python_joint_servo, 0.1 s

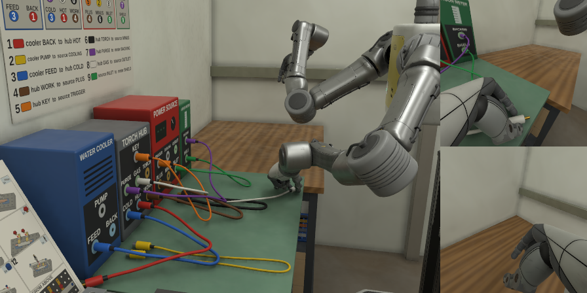R joints 57 -5 49 131 -42 -116 6, 504 -441 293, 37 21 -91, 43 -90 -3, 18, tips 15 27 134, 16 75 136, 7 47 80, -11 43 71. L joints 23 62 -64 131 49 -31 49, 403 105 15, -36 -49 -79, -83 56 3, 7, tips 16 -34 134, 17 -67 135, 7 -47 81, -11 -44 71. Torso joints 740. Base. Camera 330 1410 507, 22 -94 -27, -97 -23 0
right.servo_j([0.992, -0.089, 0.857, 2.282, -0.727, -2.019, 0.106])
right.gripper.move(0.018)
right.move_thumb(0.015, 0.027, 0.134)
right.move_index(0.016, 0.075, 0.136)
right.move_middle(0.007, 0.047, 0.080)
right.move_ring(-0.011, 0.043, 0.071)
left.servo_j([0.403, 1.075, -1.112, 2.281, 0.850, -0.546, 0.848])
left.gripper.move(0.007)
left.move_thumb(0.016, -0.034, 0.134)
left.move_index(0.017, -0.067, 0.135)
left.move_middle(0.007, -0.047, 0.081)
left.move_ring(-0.011, -0.044, 0.071)
torso.move(0.740)
base.move(0.000, 0.000, 0.000)

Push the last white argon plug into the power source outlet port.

right.move_index(0.016, 0.076, 0.136)
left.gripper.move(0.002)
left.move_thumb(0.016, -0.038, 0.134)
left.move_index(0.017, -0.063, 0.135)
left.move_ring(-0.011, -0.043, 0.071)
